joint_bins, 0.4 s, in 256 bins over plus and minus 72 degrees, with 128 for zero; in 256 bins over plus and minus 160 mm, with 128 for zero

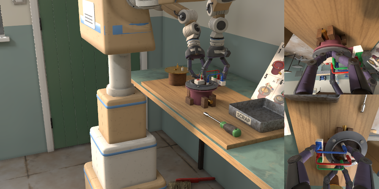R joints 95 11 -118 88 -63 6 -13, 397 -149 137, 0 0 -100, -100 -1 0, 79, tips 0 -50 146, 0 46 146. L joints 78 3 -107 72 -40 13 -33, 364 -62 122, -14 -55 -82, 97 -26 1, 0, tips 0 6 144, 0 -4 145. Torso joints 626. Base. Camera -451 -1400 591, 35 87 -34, 93 -37 -1

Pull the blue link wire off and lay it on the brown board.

129 128 129 129 127 129 129 130 128 128 128 128 128 128 128 128 128 128 128 128 128 0 128 128 128 128 128 128 128 128 128 128
